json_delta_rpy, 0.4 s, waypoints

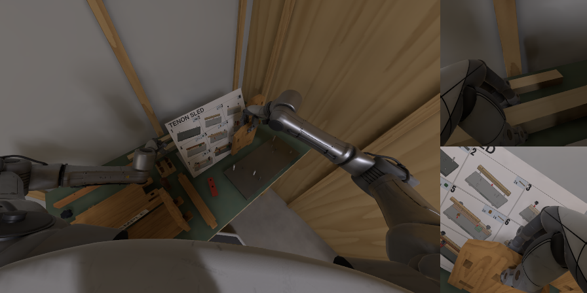R 629 -67 998, -1 13 -99, 71 70 8, 13, tips 16 33 135, 25 62 135, 6 62 135, -12 63 131. L 571 360 843, 40 -26 -88, -67 -74 -9, 24, tips 15 -26 134, 25 -66 136, 7 -66 135, -10 -67 131. Base. Head 6 53. Camera 128 8 1509, 59 6 -80, 10 -99 0

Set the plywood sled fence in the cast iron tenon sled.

{"right": {"position": {"x": 1.7, "y": 1.6, "z": -5.1}, "rotation": {"roll": -1.6, "pitch": 0.9, "yaw": 0.0}, "grip": 0.00, "thumb": {"thumb_x": 1.1, "thumb_y": 15.0, "thumb_z": -4.5}, "index": {"index_x": -1.2, "index_y": -7.7, "index_z": -2.8}, "middle": {"middle_x": 0.5, "middle_y": -4.6, "middle_z": -1.9}, "ring": {"ring_x": 0.1, "ring_y": -1.7, "ring_z": -0.6}}, "left": {"position": {"x": 0.3, "y": 0.1, "z": -1.5}, "rotation": {"roll": 0.1, "pitch": -0.1, "yaw": 0.0}, "grip": 0.08, "thumb": {"thumb_x": -1.0, "thumb_y": -40.9, "thumb_z": -17.0}, "index": {"index_x": -3.3, "index_y": 21.1, "index_z": -9.0}, "middle": {"middle_x": -0.7, "middle_y": 11.5, "middle_z": -4.7}, "ring": {"ring_x": -0.1, "ring_y": 6.2, "ring_z": -2.1}}}
